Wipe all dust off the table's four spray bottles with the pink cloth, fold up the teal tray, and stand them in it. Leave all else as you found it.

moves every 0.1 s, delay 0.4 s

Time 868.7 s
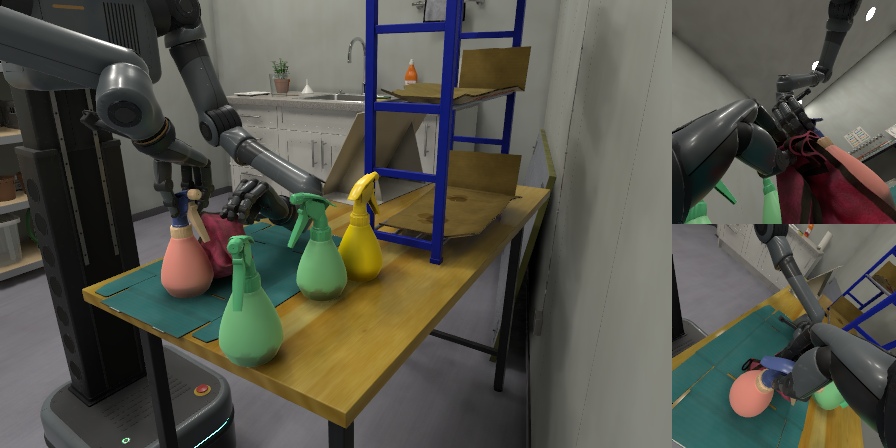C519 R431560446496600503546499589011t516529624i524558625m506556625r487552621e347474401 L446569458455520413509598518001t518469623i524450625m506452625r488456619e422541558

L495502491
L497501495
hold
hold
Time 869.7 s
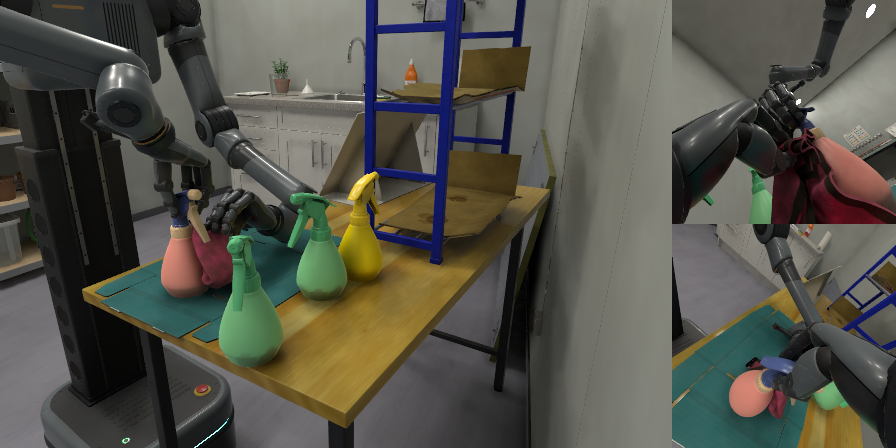C519 R431560446496600503546499589011t516529624i524558625m506556625r487552621e347474401 L442571450455520413509598518002t518470623i524450625m506452625r488454620e422541552

L516498489
L506498495t500485496
L492498502
L485499506
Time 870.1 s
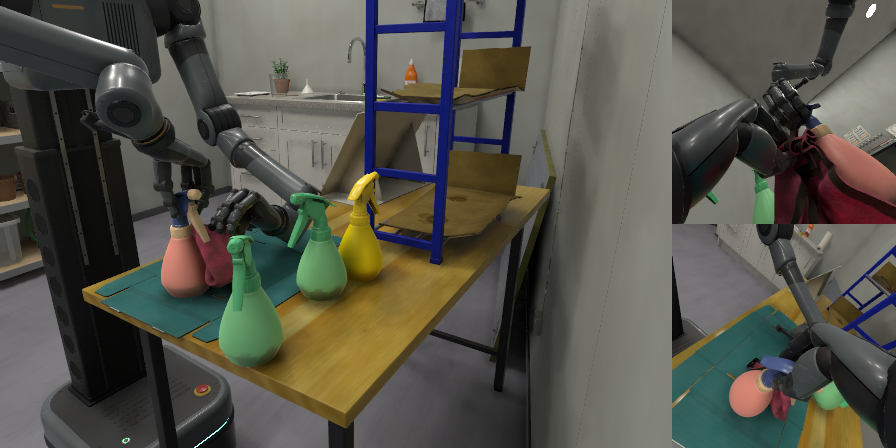C519 R431560446496600503546499589011t516529624i524558625m506556625r487552621e347474401 L446570447455520413509598518002t518470623i524450625m506452625r488454620e426539548

L484500507
L493500502
L505498495
L514497491t501484495
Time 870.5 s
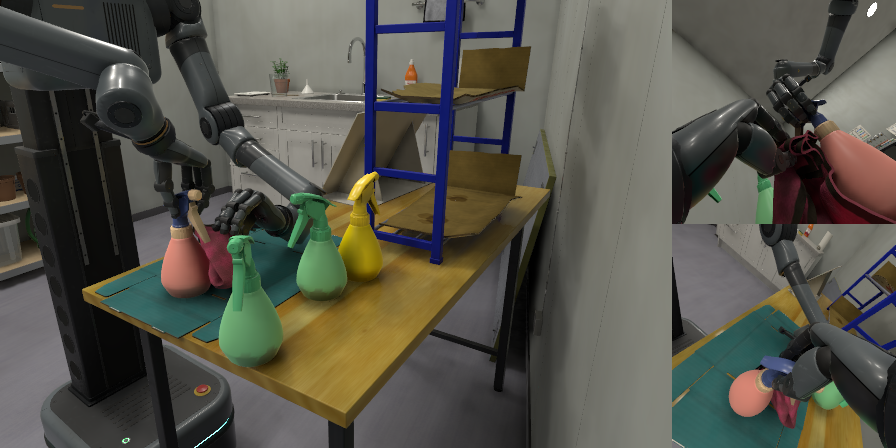C519 R431560446496600503546499589011t516529624i524558625m506556625r487552621e347474401 L445570447455521413509598518002t518470623i524450625m506452625r488454620e424540549

L516498490t501485495
L506500495
L492501502
L484502506
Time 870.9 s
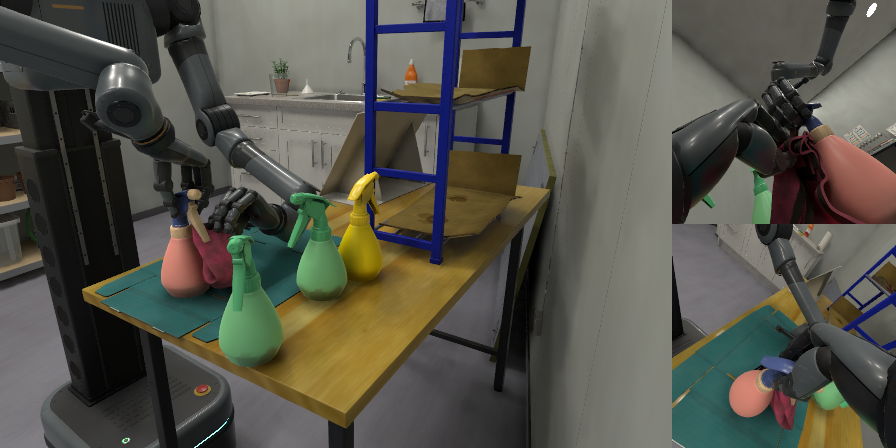C519 R431560446496600503546499589011t516529624i524558625m506556625r487552621e347474401 L445569446455520413509598518002t518470623i524450625m506452625r488454620e425539548

L484502506m500505497
L493502501
L505501495
L512500492
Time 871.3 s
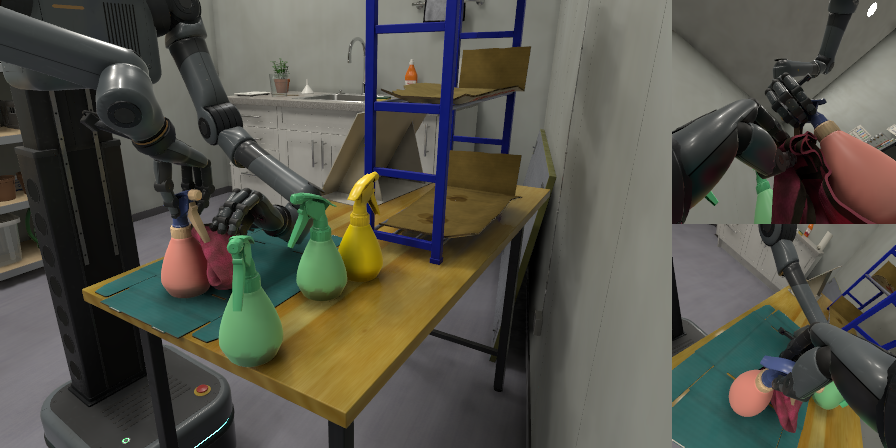C519 R431560446496600503546499589011t516529624i524558625m506556625r487552621e347474401 L445569445455521413509598518002t518470623i524451625m506452625r488454620e425539546

L513500491
Rt504538483i498478490 L508500494
hold
hold
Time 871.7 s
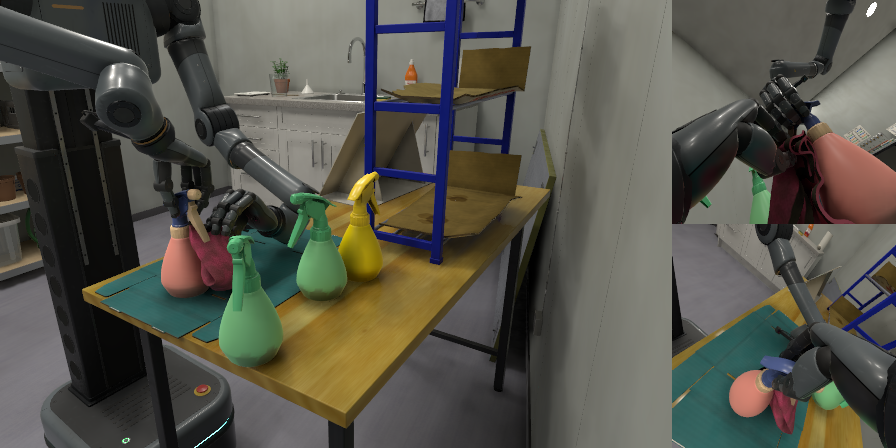C519 R431560446496600503546499589011t516529624i524558625m506556625r487552621e347474401 L444570445455520413509598518002t518470623i524451625m506452625r488454620e423540548

hold
hold
hold
L506500511
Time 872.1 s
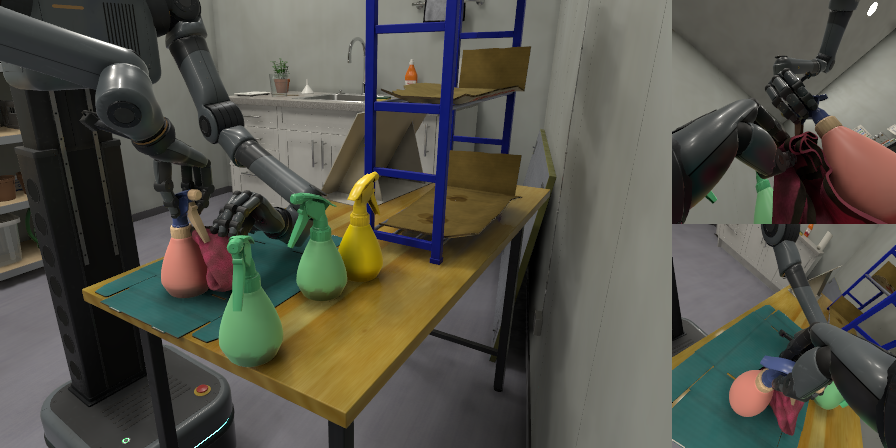C519 R431560446496600503546499589011t516529624i524558625m506556625r487552621e347474401 L446570443455520413509598518002t518470623i524451625m506452625r488454620e427537544

R499502500 L511499521
R499498501 L510498522
R499493501500498500500 L505496517
R500492500500491500500 L501496514
R500496500500482500500 L500496514500499500500
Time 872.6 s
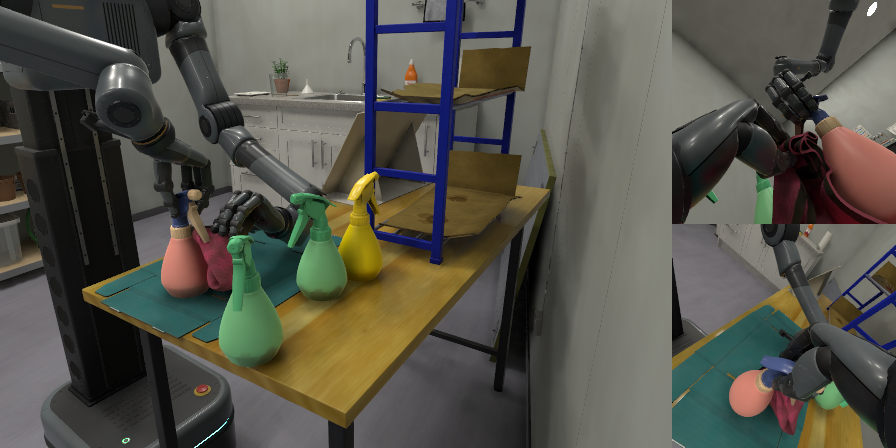C519 R431560446496600503546499589011t516529624i524558625m506556625r487552621e347474401 L448570446455521413509598518002t518470623i524451625m506452625r488454620e426538547

R501499501500470500500 L501496514
R501499502500461500500e533510509 L502496515
R501499503500457500500 L503495515
R501500502500458500500 L503495514e502500518
